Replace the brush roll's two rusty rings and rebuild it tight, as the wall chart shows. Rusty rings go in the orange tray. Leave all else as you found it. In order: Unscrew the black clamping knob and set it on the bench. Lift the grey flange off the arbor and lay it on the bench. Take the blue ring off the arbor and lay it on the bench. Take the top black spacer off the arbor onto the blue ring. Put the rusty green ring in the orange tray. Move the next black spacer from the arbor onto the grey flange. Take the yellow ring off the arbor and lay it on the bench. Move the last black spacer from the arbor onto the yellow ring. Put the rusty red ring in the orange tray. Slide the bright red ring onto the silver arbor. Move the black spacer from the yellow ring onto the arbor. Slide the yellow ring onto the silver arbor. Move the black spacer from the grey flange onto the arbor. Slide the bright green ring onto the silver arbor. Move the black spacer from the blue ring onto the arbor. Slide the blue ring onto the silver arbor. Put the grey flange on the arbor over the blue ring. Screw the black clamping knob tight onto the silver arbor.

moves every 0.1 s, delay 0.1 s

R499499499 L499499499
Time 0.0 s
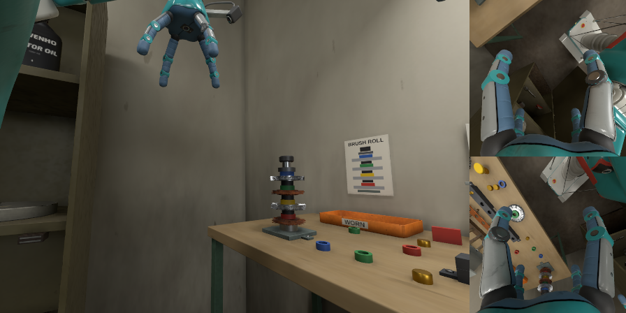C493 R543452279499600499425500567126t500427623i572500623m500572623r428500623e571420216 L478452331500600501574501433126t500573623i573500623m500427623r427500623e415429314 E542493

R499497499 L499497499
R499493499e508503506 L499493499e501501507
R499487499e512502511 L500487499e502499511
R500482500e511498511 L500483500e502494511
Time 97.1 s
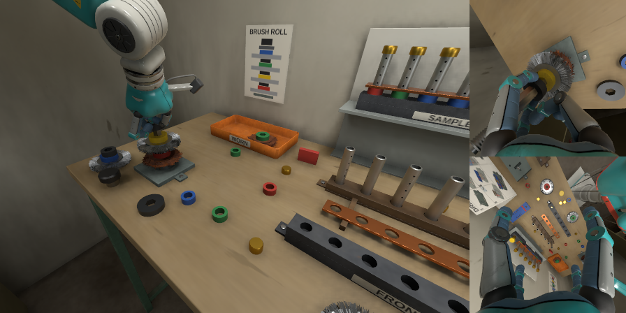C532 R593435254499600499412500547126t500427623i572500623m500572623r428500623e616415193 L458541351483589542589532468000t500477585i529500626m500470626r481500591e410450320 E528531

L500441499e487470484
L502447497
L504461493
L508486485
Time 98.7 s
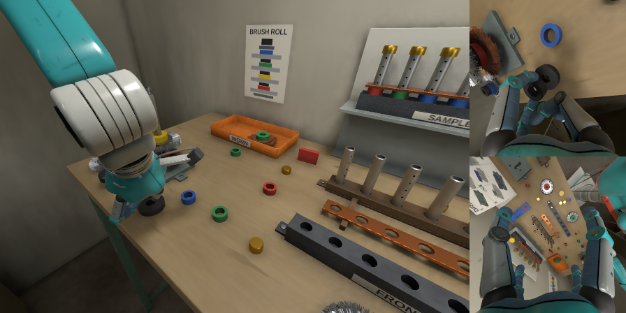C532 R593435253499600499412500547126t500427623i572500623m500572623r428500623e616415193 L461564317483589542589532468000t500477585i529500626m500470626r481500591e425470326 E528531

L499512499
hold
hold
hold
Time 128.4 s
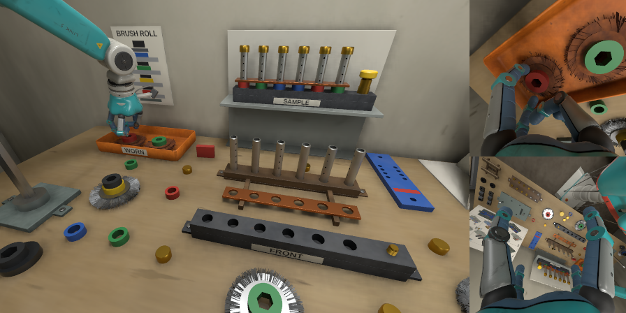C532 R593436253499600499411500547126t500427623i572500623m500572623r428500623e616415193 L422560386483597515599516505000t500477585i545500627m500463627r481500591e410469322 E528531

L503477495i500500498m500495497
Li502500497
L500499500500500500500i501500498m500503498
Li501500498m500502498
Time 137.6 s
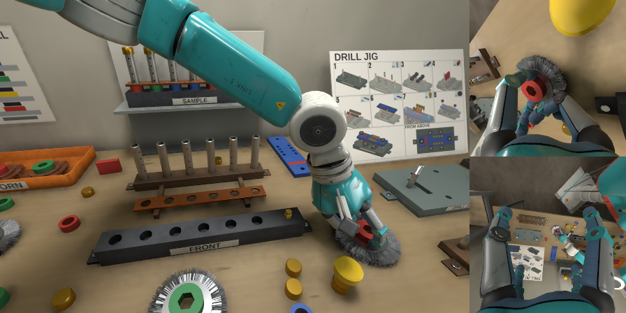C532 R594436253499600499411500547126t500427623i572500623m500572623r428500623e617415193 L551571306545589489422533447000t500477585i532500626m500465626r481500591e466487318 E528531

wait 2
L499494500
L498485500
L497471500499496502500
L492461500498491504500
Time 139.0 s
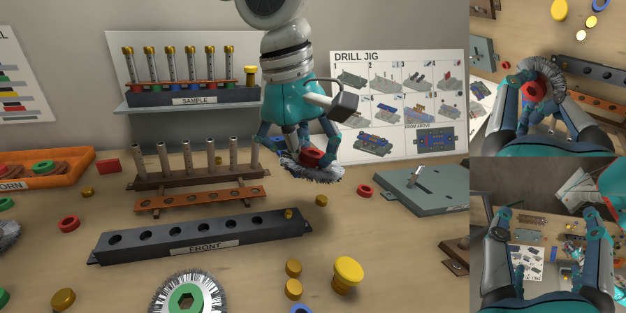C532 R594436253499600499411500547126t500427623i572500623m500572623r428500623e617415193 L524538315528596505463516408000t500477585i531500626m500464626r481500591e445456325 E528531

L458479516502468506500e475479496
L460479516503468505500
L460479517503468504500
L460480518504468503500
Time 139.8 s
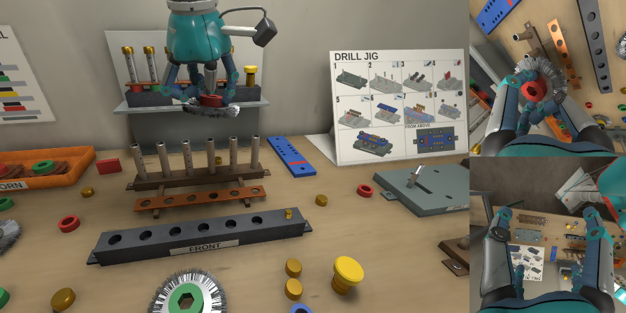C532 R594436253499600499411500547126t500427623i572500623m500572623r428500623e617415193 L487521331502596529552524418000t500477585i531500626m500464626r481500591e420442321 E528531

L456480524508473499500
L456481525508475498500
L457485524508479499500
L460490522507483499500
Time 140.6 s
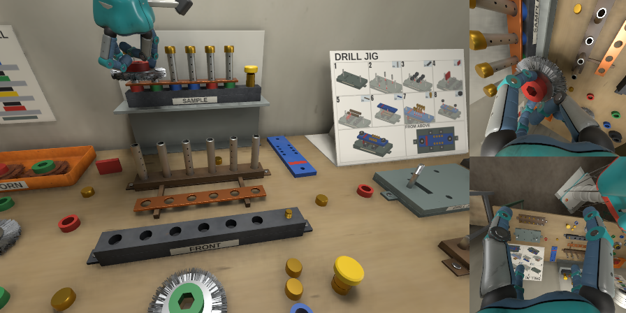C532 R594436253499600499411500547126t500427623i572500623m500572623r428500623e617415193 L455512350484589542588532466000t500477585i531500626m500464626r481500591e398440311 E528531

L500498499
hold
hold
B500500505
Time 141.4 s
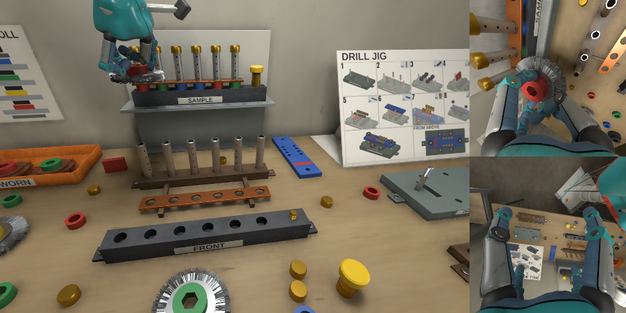C532 R594436253499600499411500547126t500427623i572500623m500572623r428500623e616415193 L455513350483589542589533467000t500477585i531500626m500464626r481500591e398440311 E528531

R499499501 B500503554
L500499500 B500505562
L499498500 B501506569
B501508573
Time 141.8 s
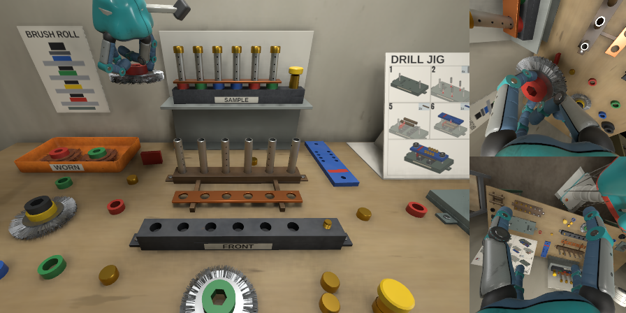C532 R593436254499600499411500547126t500427623i572500623m500572623r428500623e616415193 L454513350483589542589533467000t500477585i531500626m500464626r481500591e398441312 E528531

B500510574
R500499501 L500499500 B500513576
B499515577
B498517572
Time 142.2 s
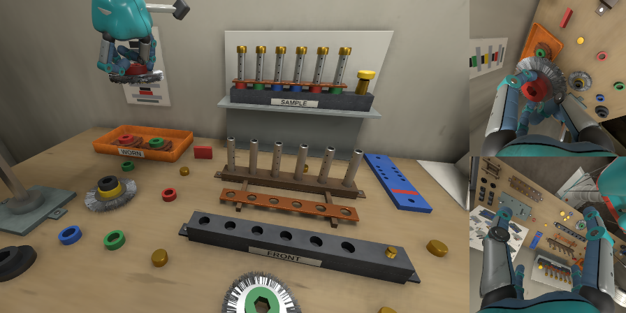C532 R593436254499600499411500547126t500427623i572500623m500572623r428500623e616415194 L454513350483589542589533467000t500477585i531500626m500464626r481500591e398441312 E528531

B497520570
B497523570
B497525565
B497527561
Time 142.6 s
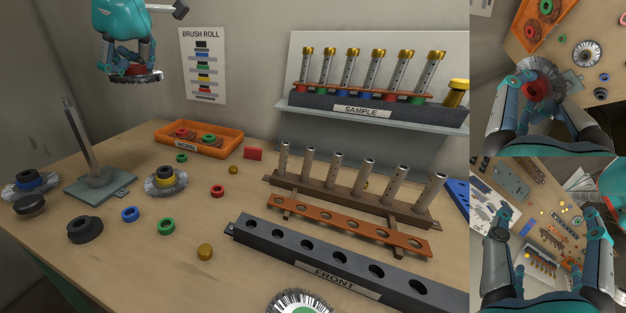C532 R593436254499600499411500547126t500427623i572500623m500572623r428500623e616415194 L454513350483589543589533467000t500477585i531500626m500464626r481500591e398441312 E528531

B497530555
B498532548
R500499499 B499533543
B500535535
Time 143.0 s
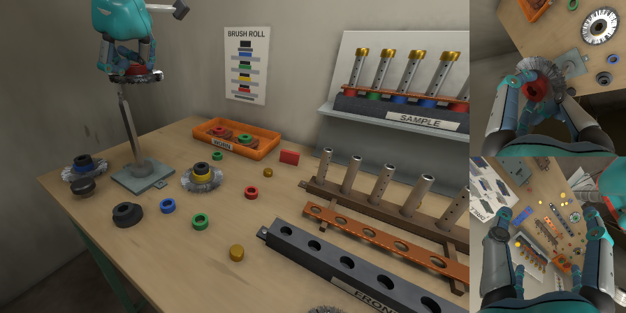C532 R593436254499600499412500547126t500427623i572500623m500572623r428500623e616415194 L454513350483589543589533467000t500477585i531500626m500464626r481500591e398441312 E528531

B501536523
L501497499 B501537514
hold
R499498496
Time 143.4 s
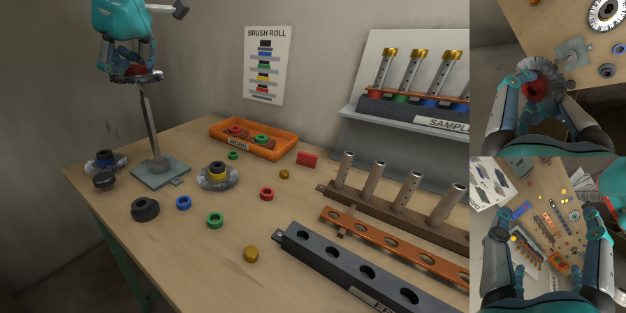C532 R593436254499600499411500547126t500427623i572500623m500572623r428500623e616415193 L454513350483589542589533467000t500477585i531500626m500464626r481500591e397441311 E528531

hold
hold
hold
L500498498
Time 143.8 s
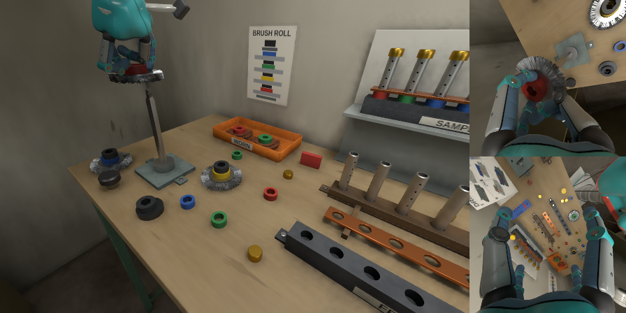C532 R593436253499600499411500547126t500427623i572500623m500572623r428500623e616415193 L454513350483589542589533467000t500477585i531500626m500464626r481500591e398440311 E528531

hold
hold
hold
L505501498 B500500500
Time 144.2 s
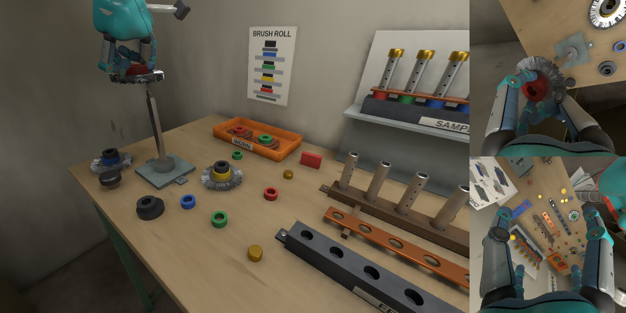C532 R593436254499600499411500547126t500427623i572500623m500572623r428500623e616415193 L455513350483589542589533467000t500477585i531500626m500464626r481500591e398441311 E528531

L510503496
L507506495
R501498497500501500500 L512510499500501499500
R503500498 L510513501
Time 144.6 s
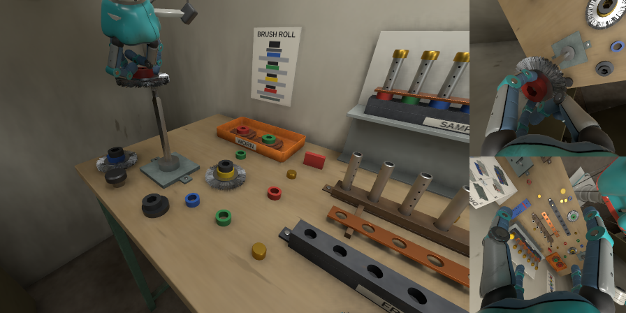C532 R593436253499600499411500546126t500427623i572500623m500572623r428500623e617415194 L458515350483589543589532467000t500477585i531500626m500464626r481500591e402441314 E528531

R500499497 L503513498
R497497497 L497513496i491500498
R498498500 L496515498500499500500i492500498m500515497
R500500503500499500500 L498518500
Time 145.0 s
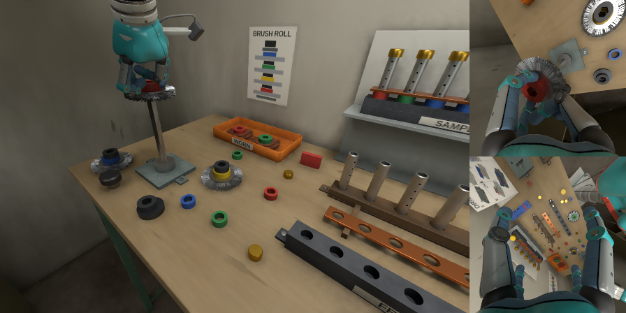C532 R593436253499600499412500547126t500427623i572500623m500572623r428500623e617415193 L460522349484589542589532466001t500477585i529500626m500463627r481500591e404444316 E528531

L499522500
R499498499 L499528499
L500535498m499515497e511516509
L500541499e514521510
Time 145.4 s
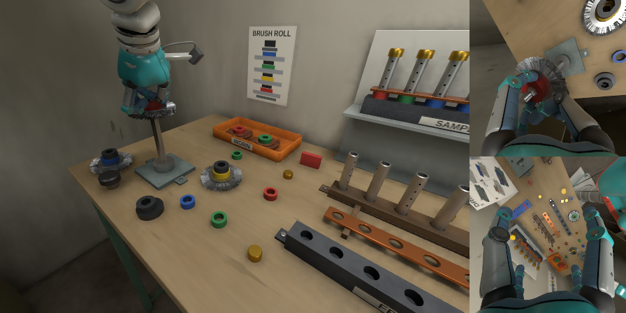C532 R593436254499600499411500546126t500427623i572500623m500572623r428500623e617415194 L459532349483589542589532467000t500477585i530500626m500463626r481500591e406449318 E528531

L500543499e512524509
L500541499e512525508
L500536499e513523507
L500529499
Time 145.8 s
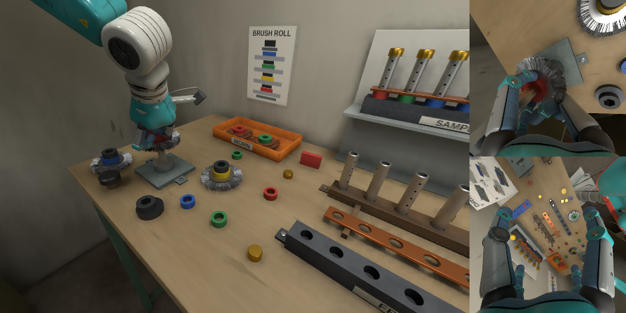C532 R593436254499600499411500546126t500427623i572500623m500572623r428500623e616415193 L459550349483589542589532467000t500477585i531500626m500464626r481500591e411458322 E528531

L500522499
L500515499
L500509499
L500504499
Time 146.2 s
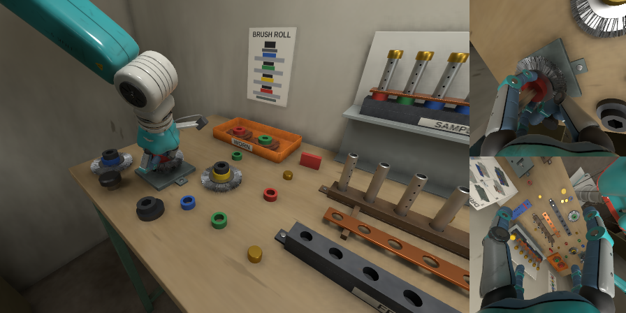C532 R593437254499600499411500546126t500427623i572500623m500572623r428500623e617415193 L459562349483589542589532467000t500477585i531500626m500464626r481500591e414466324 E528531

hold
hold
hold
Li510500500m500492500
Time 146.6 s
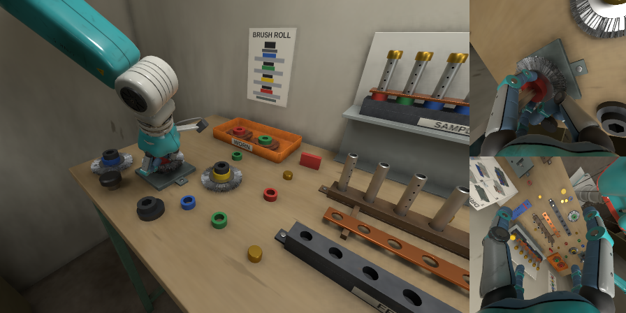C532 R593437253499600499411500546126t500427623i572500623m500572623r428500623e617415193 L459563350484589543589532467000t500477585i531500626m500464626r481500591e414467324 E528531

Li516500500m500486499
L500501499i518500500m500482499
Li515500499m500487498
Li504500498m500499498
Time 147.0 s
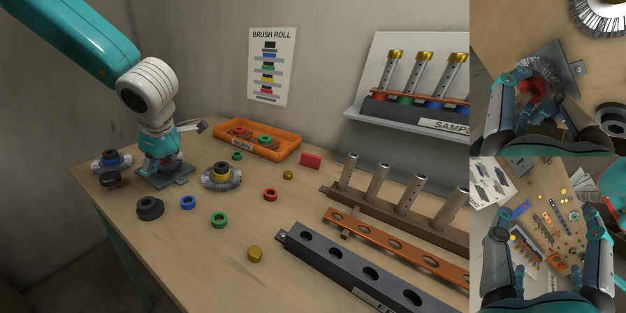C532 R593437254499600499411500546126t500427623i572500623m500572623r428500623e617415193 L459564349484589542589532467010t500477585i543500626m500453626r481500591e415467324 E528531

Li498500498m500506498
hold
Lm500504499
hold
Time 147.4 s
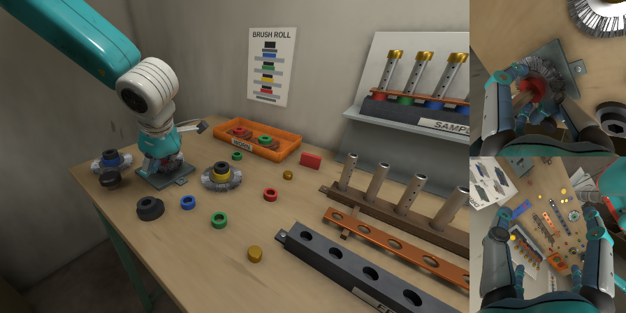C532 R593437254499600499411500546126t500427623i572500623m500572623r428500623e617415193 L459564349484589542589532467010t500477585i546500624m500454624r481500591e415467324 E528531

hold
L500488499
L500476500
L500462500
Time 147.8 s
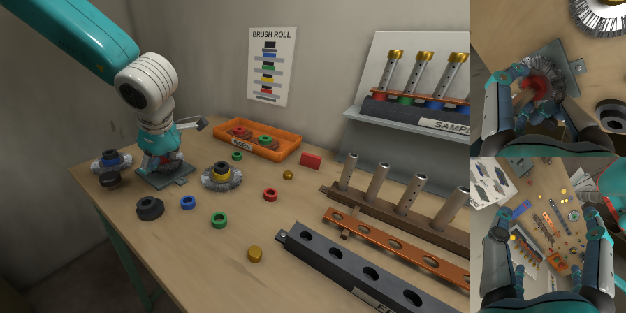C532 R593437254499600499411500546126t500427623i572500623m500572623r428500623e617415193 L459561349484589542589532467008t500477585i545500624m500455623r481500591e414466324 E528531

L500451499
L501443499
L501440499e487466488
L503439499500501500500e489467487
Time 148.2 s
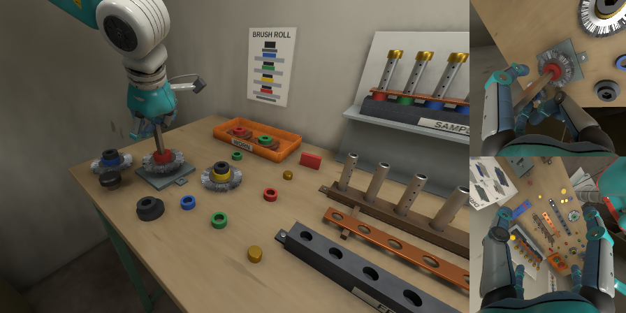C532 R593437254499600499411500546126t500427623i572500623m500572623r428500623e617415193 L459540349484589542589532467009t500477585i545500624m500455623r481500591e408455321 E528531

L505439498e490471487
L507440498e495475489
L510445498e498477491
L515457497
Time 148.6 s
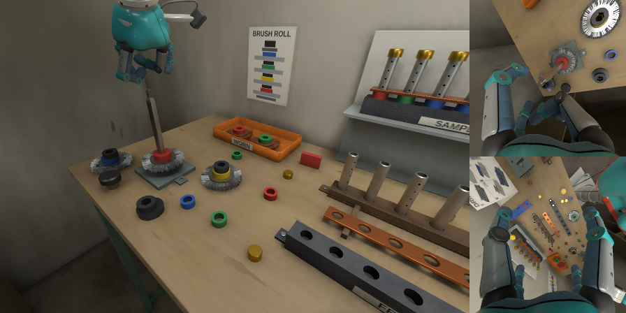C532 R593436254499600499411500546126t500427623i572500623m500572623r428500623e617415194 L462514349484589542589532466009t500477585i545500624m500455623r481500591e404441315 E528531

L519474496500501501500
L523498495
L526519494
L529536494
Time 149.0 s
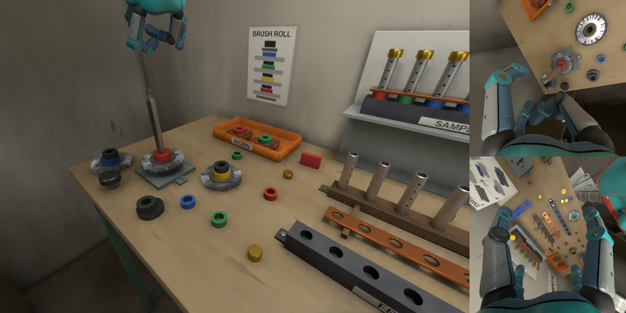C532 R593436253499600499411500546126t500427623i572500623m500572623r428500623e617415194 L471507347484589542588532465008t500477585i545500624m500455623r481500591e410437316 E528531

L531544494
L532549493e542524516
L531550492
L528551493
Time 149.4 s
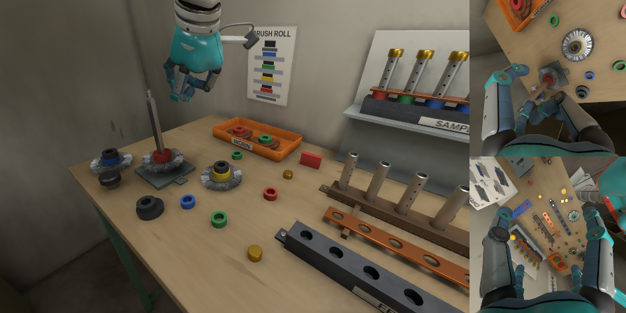C532 R593436254499600499411500546126t500427623i572500623m500572623r428500623e616415193 L484527345484589542588532465009t500477585i545500624m500455623r481500591e426445323 E528531

L524553494501501499500
L517552496
L511547497
L506536498
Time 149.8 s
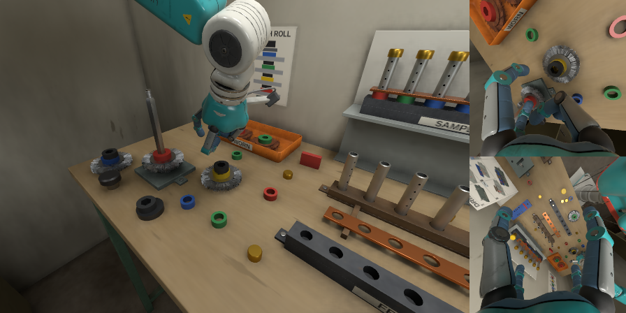C532 R593436254499600499411500546126t500427623i572500623m500572623r428500623e616415193 L494549343485589543588532465008t500477585i545500624m500455623r481500591e441460326 E528531

L503524498
L501512499
L499503499
hold
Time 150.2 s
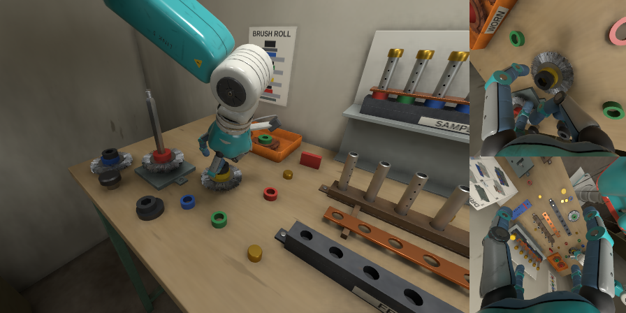C532 R593436254499600499411500546126t500427623i572500623m500572623r428500623e616415193 L495559343485589543588532465009t500477585i545500624m500455623r481500591e445469326 E528531

hold
hold
L499505500
L499512500e506508499
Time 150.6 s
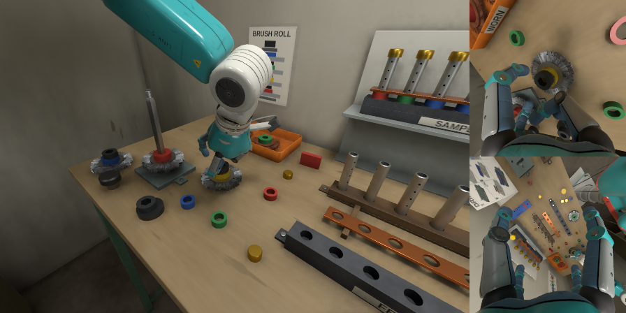C532 R593436254499600499411500546126t500427623i572500623m500572623r428500623e616415193 L495559343485589543588532465008t500477585i545500624m500455623r481500591e445469326 E528531

L499515499
L500513499
L499510499
L500507499
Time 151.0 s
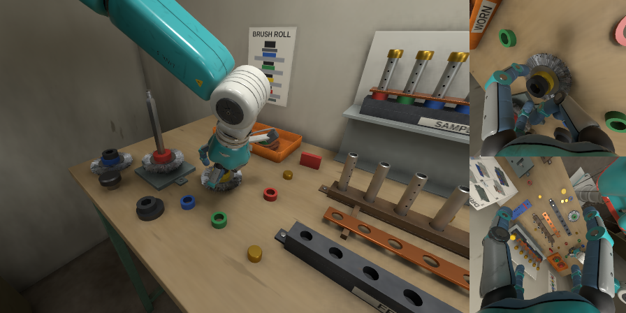C532 R593436254499600499411500546126t500427623i572500623m500572623r428500623e617415193 L495566343485589543588532465008t500477585i545500624m500455623r481500591e447473326 E528531

L500503499
hold
hold
hold
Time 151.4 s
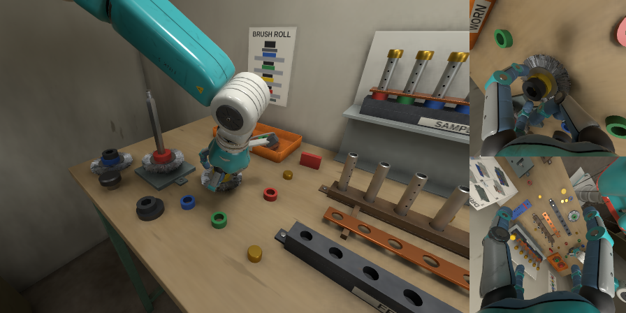C532 R593436254499600499411500546126t500427623i572500623m500572623r428500623e617415193 L495567343485589543588532464009t500477585i545500624m500455623r481500591e447474325 E528531

hold
hold
hold
Li485500500m500515500
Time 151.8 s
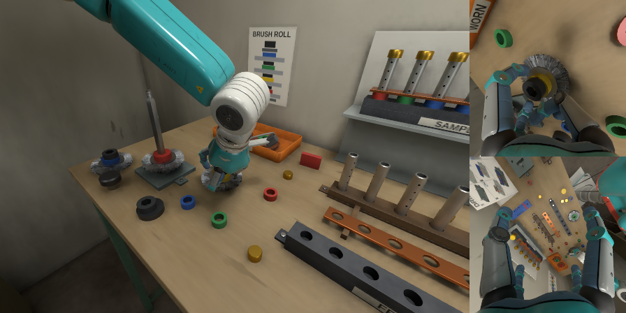C532 R593436254499600499411500546126t500427623i572500623m500572623r428500623e617415193 L495567343485589543588532465008t500477585i545500624m500455623r481500591e447474325 E528531

Li487500501m500513501
Li487500501m500513501
Li487500500m500513500
Li486500499m500513499
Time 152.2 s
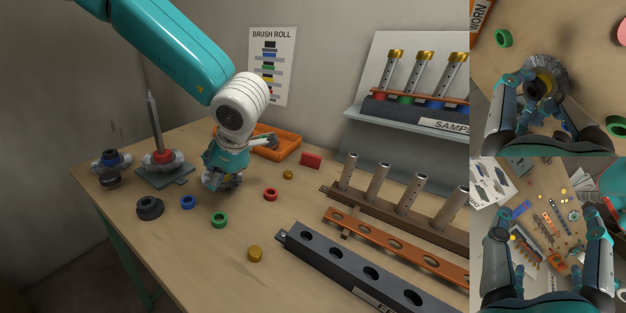C532 R593436254499600499411500546126t500427623i572500623m500572623r428500623e617415193 L495567343485589543588532465000t500477585i533500625m500467624r481500591e447474325 E528531

Li485500498m500514498
Li484500496m500515497
hold
hold
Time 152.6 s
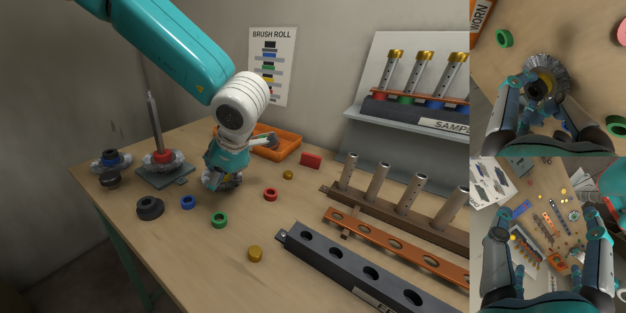C532 R593436253499600499411500546126t500427623i572500623m500572623r428500623e617415193 L495567343485589543588532465000t500477585i529500626m500470626r481500591e447474326 E528531

L499493499
L499484499
L499472500
L497461501
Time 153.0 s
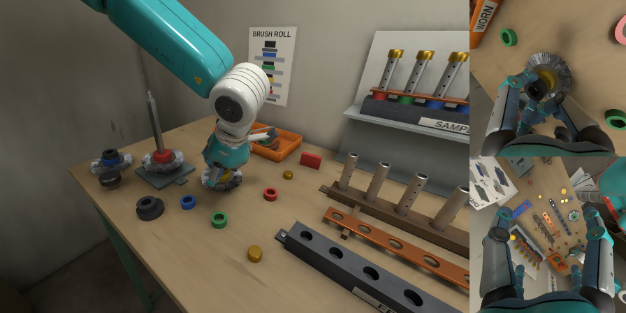C532 R593436254499600499411500546126t500427623i572500623m500572623r428500623e617415193 L494563342485589543588532464000t500477585i529500626m500470626r481500591e446472326 E528531

L491451501
L484445502
L477445504499501501500e468461496
L469448506e463461492
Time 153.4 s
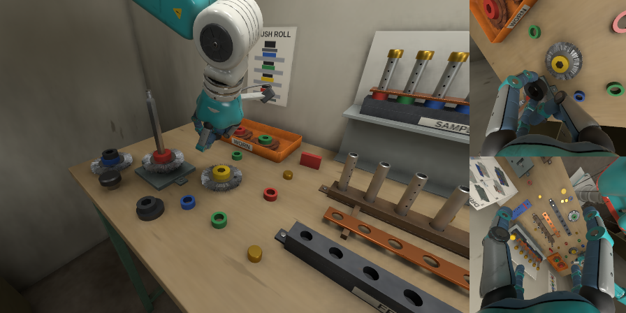C532 R593436254499600499411500546126t500427623i572500623m500572623r428500623e617415193 L490542343485589543588532464000t500477585i529500626m500470626r481500591e438459326 E528531

L462453507500500500500e454469489
L456459508e448475485
L454465509500500500500
L455471509
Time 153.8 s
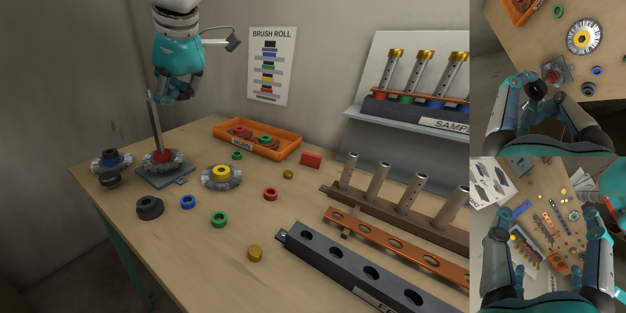C532 R593436254499600499411500546126t500427623i572500623m500572623r428500623e617415193 L473523347485589543588532464000t500477585i529500626m500470626r481500591e419445321 E528531

L464482507
R500499499 L473493505
L485500503
L494503501
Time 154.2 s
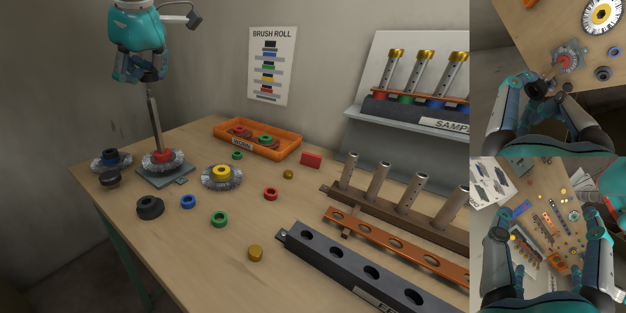C532 R593436253499600499411500546126t500427623i572500623m500572623r428500623e617415194 L459517350485589543588532464000t500477585i529500626m500470626r481500591e402441314 E528531

hold
hold
L500499499
hold
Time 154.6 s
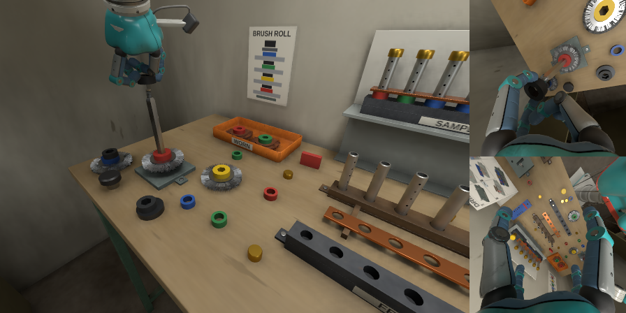C532 R593436253499600499411500546126t500427623i572500623m500572623r428500623e616415193 L458518350485589543587532464000t500477585i529500626m500470626r481500591e401442314 E528531

L500500500
L500505501
L499511501499499500500
L499514500
